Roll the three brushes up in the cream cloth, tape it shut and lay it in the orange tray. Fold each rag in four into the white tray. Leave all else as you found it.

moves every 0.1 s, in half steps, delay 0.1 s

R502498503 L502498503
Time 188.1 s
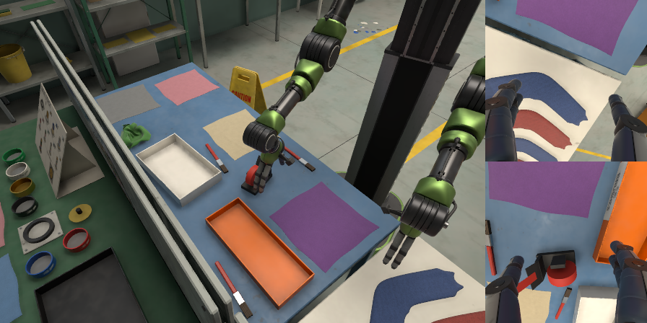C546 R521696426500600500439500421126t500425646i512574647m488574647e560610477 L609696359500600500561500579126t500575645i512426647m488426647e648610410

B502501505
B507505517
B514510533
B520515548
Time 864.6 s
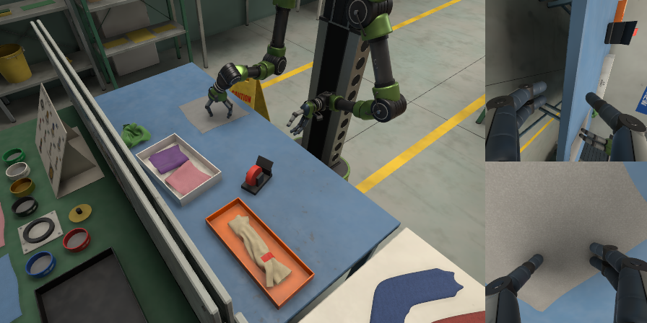C546 R468728555501600500600499491070t500456645i512543647m488543647e538695619 L554731530431550448460413470059t500539645i512462647m488463647e642681500

R554504447
R554504447501498502500
R554504447t500500501
R555506449
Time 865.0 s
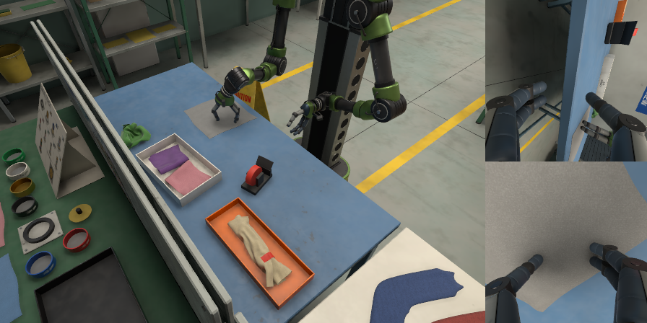C546 R476728547501600500600499492070t500456645i512543647m488543647e539695616 L554731530431550448460413470059t500539645i512462647m488463647e642681500

R555506449
R556504450
R558504449500498500500i500500501
R559504451i500500501
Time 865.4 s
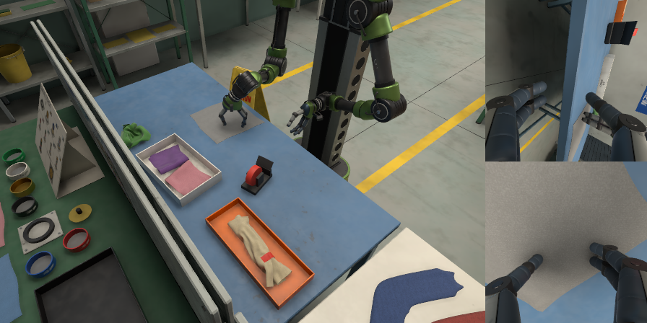C546 R486728537500600500600500492070t500456646i512543647m488543647e539694612 L555731530431550448460413470059t500539645i512462647m488463647e642681500

R557506452i500499500
R558506454
R560504457i500501500
R564504459m500501501
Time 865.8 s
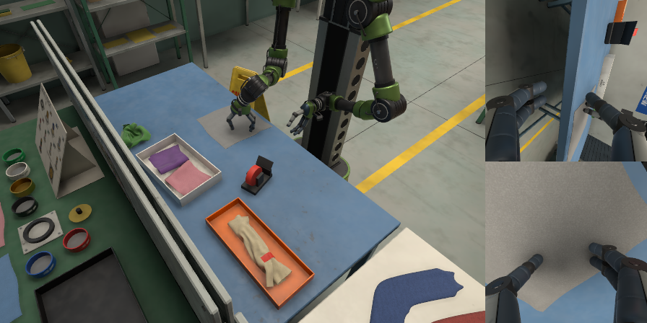C546 R496728529500600500600500493070t500456646i512542647m488543647e540693607 L555731530431550448460413470059t500539645i512462647m488463647e642681500

R566504463500498500500
R566504466
R563506472
R558504475t500500499m500501500
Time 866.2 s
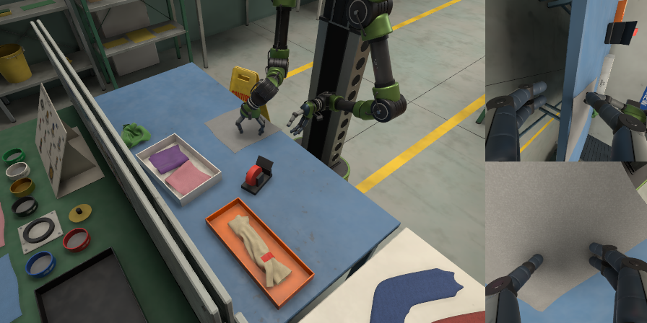C546 R505728523501600500600499494070t500456646i512543647m488542647e542692603 L554731530431550448460413470059t500539645i512462647m488463647e642681500

R549504481m500502500
R541504483
R532504487
R523504492
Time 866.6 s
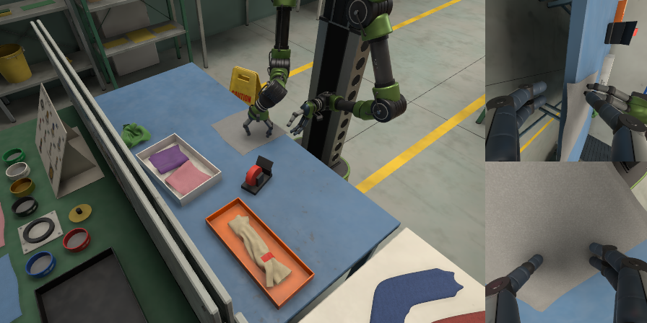C546 R514728519501600500600499494070t500456645i512543647m488543647e544691601 L555731530431550448460413470059t500539645i512462647m488463647e642681500

R515504498t500500501i500501500
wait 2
Ri500502499
Rm500502500
hold
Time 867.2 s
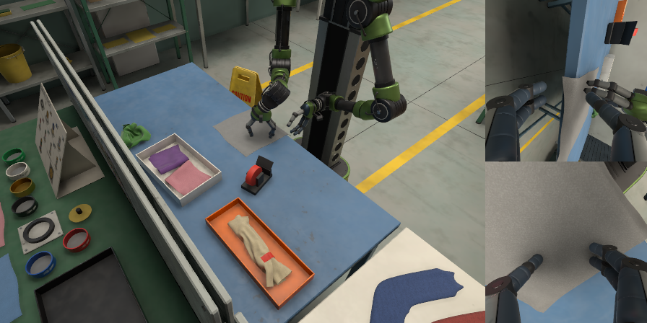C546 R517728517501600500600499494070t500456646i512544646m488543647e545691600 L555731530431550448460413470059t500539645i512462647m488463647e642681500

R500502504i500500501
R500496504499498503500i500499501 L499500503
R501486509500498504500
R499472513500494507500
R498460520499492510500t500502500i500499500m500498500 L500500504
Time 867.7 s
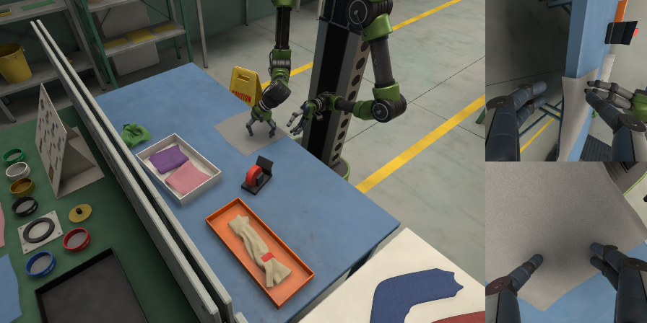C546 R517727518499600500600501495071t500456646i512544647m488544647e545691600 L554731530431550448460413470059t500539645i512462647m488463647e642681500

R497456528499488513500t500507499i500495500m500494500
R495458536499484517500t500502500i500498500m500498500
R493460545498480520500t500499500i500499500 L499500503
R493466549499476524500t500498500m500501500
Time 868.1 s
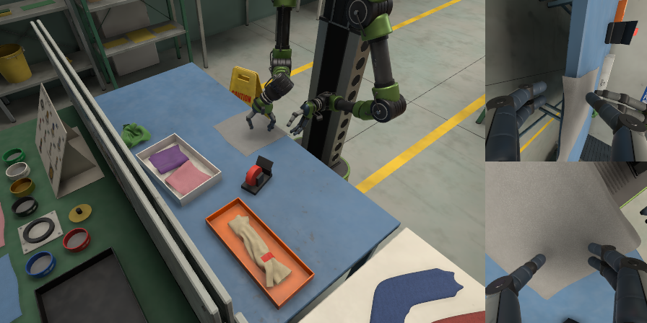C546 R516721521493600499600507501064t500460645i512541647m488541647e546692604 L554731530431550448460413470059t500539645i512462647m488463647e642682500

R496472554497476525500 L497500502
R499478558497476528500i500499500m500499500
R501482561495476529500
R504486562493476530500 L499498503
